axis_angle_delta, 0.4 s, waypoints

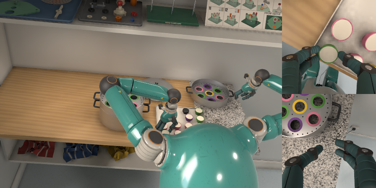R 463 -441 110, 41 -2 -91, 0 -100 2, 26, tips 0 -22 146, 12 21 147, -12 21 147. L 328 54 43, 0 0 -100, 26 -96 0, 37, tips 0 28 145, 12 -27 146, -12 -27 146. Base. Camera -638 556 1097, 75 -26 -61, -26 -96 10

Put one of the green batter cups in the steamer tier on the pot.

right position: -0.1 0.0 0.0; rotation: 0.50 0.24 -0.83 0.5; thumb: 0.0 0.0 0.0; index: 0.0 0.0 0.0; middle: 0.0 0.0 0.0
left position: 3.3 1.9 8.1; rotation: 0.00 -0.01 1.00 15.6; gripper: 2.3; thumb: 0.0 -0.7 -0.2; index: 0.0 0.4 0.0; middle: 0.0 0.6 -0.1
base: 0.0 0.0 0.0
